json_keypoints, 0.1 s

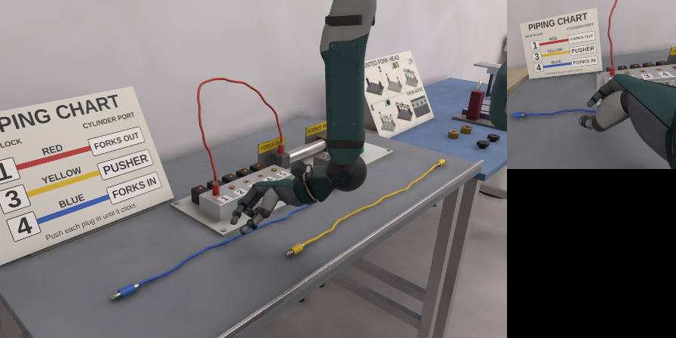R 529 273 919, 24 72 -65, 94 -33 -2, 13, tips 15 27 125, 16 67 126, 6 43 74. Base. Camera -40 862 1403, 61 -68 -41, -74 -67 1
{"arm": {"points": [500.1, 186.3, 997.7, 513.5, 278.0, 919.7, 544.4, 267.1, 919.1], "thumb": [15.1, 27.2, 124.5], "index": [15.7, 67.0, 125.7], "middle": [6.2, 43.0, 73.9]}, "base": [0.0, 0.0, 0.000]}

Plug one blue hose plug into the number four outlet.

{"arm": {"points": [522.7, 237.0, 992.7, 528.9, 328.4, 913.5, 560.6, 320.0, 913.0], "thumb": [15.2, 27.0, 124.7], "index": [15.6, 66.7, 125.6], "middle": [6.2, 43.1, 74.1]}, "base": [-0.2, 0.0, 0.000]}
